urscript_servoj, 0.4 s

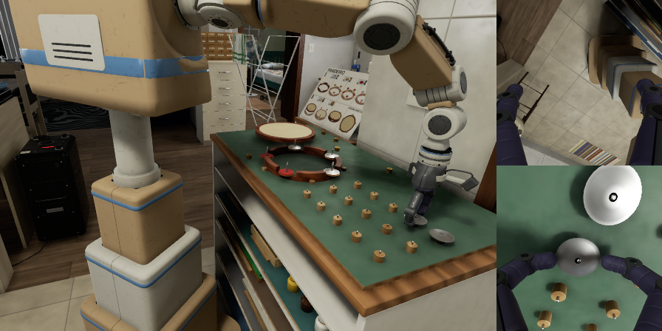R joints 66 84 -112 59 -47 20 -90, 180 -704 905, 0 0 -100, -95 31 0, 45, tips 0 -31 130, 0 30 130. L joints -10 146 23 125 -53 44 -111, 293 340 1244, 0 0 -100, 0 -100 0, 126, tips 0 75 146, 0 -74 147. Torso joints 643. Base. Camera -533 -633 1290, 81 43 -40, 47 -88 3
servoj([1.1587, 1.4701, -1.9632, 1.0218, -0.8259, 0.3503, -1.5622]) # right
rq_move(164) # right
set_thumb([0.000, -0.031, 0.130]) # right
set_index([0.000, 0.030, 0.130]) # right
servoj([-0.1749, 2.5562, 0.3999, 2.1889, -0.9169, 0.7714, -1.9434]) # left
rq_move(0) # left
set_thumb([0.000, 0.075, 0.146]) # left
set_index([0.000, -0.074, 0.147]) # left
set_torso([0.643])
set_base([0.000, 0.000, 0.0000])

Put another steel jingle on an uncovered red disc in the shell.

servoj([1.1629, 1.4661, -1.9619, 1.0237, -0.8350, 0.3362, -1.5604]) # right
rq_move(212) # right
set_thumb([0.000, -0.025, 0.130]) # right
set_index([0.000, 0.024, 0.130]) # right
servoj([-0.1751, 2.5570, 0.4012, 2.1892, -0.9165, 0.7718, -1.9418]) # left
set_base([0.000, 0.000, 0.0002])
